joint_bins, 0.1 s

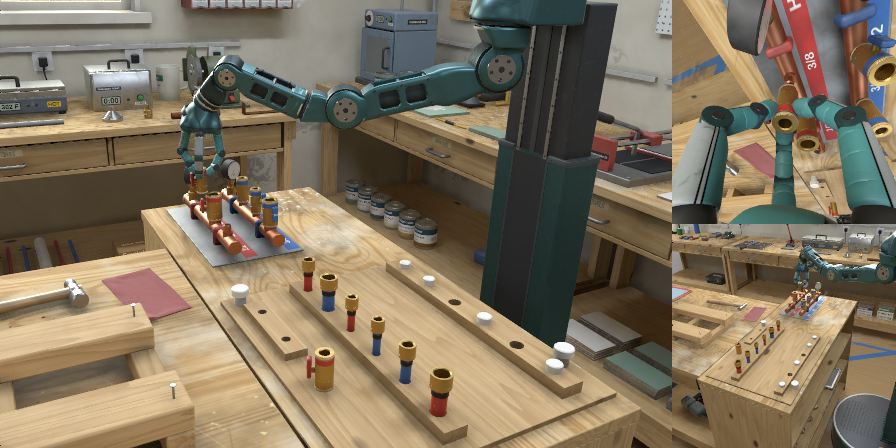R joints 27 68 45 -11 -73 -153, 666 -304 140, 10 7 -99, -61 79 0, 17, tips 0 -16 151, 16 9 151, -13 8 151. Torso joints 625. Base. Camera 1089 1113 594, -45 -81 -37, -88 48 3

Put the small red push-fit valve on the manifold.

128 127 128 128 130 128 54 128 128 128 128 128 128 128 128 128 128 128 128 128
